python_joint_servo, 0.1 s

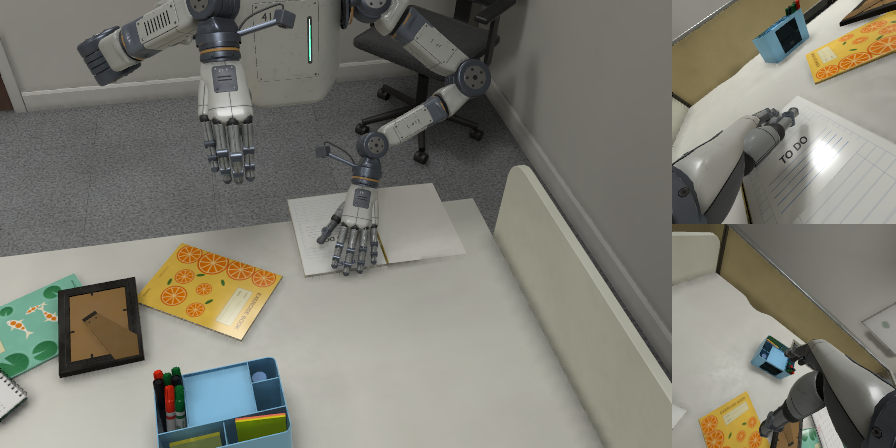R joints 99 35 -63 92 -113 100 -131, 515 -127 1140, 0 0 -100, 100 0 0, 96, tips 15 -12 123, 21 106 124, 4 106 125, -13 107 122, -28 104 102. L joints 35 52 -83 119 1 -49 78, 360 76 742, 5 -17 -98, -95 28 -10, 35, tips 68 -88 87, 32 -133 107, 6 -143 113, -21 -134 108, -47 -113 94. Torso joints 552. Camera 1342 -150 1760, -71 15 -69, 19 98 1
right.servo_j([1.724, 0.611, -1.100, 1.599, -1.969, 1.741, -2.284])
right.gripper.move(0.096)
right.move_thumb(0.015, -0.012, 0.123)
right.move_index(0.021, 0.106, 0.124)
right.move_middle(0.004, 0.106, 0.125)
right.move_ring(-0.013, 0.107, 0.122)
right.move_little(-0.028, 0.104, 0.102)
left.servo_j([0.606, 0.901, -1.457, 2.075, 0.019, -0.860, 1.360])
left.gripper.move(0.035)
left.move_thumb(0.068, -0.088, 0.087)
left.move_index(0.032, -0.133, 0.107)
left.move_middle(0.006, -0.143, 0.113)
left.move_ring(-0.021, -0.134, 0.108)
left.move_little(-0.047, -0.113, 0.094)
torso.move(0.552)

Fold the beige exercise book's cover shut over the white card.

right.servo_j([1.729, 0.610, -1.101, 1.594, -1.966, 1.741, -2.285])
left.servo_j([0.608, 0.899, -1.461, 2.071, 0.022, -0.859, 1.361])
left.gripper.move(0.034)
left.move_thumb(0.068, -0.088, 0.086)
left.move_middle(0.006, -0.141, 0.114)
left.move_ring(-0.021, -0.133, 0.109)
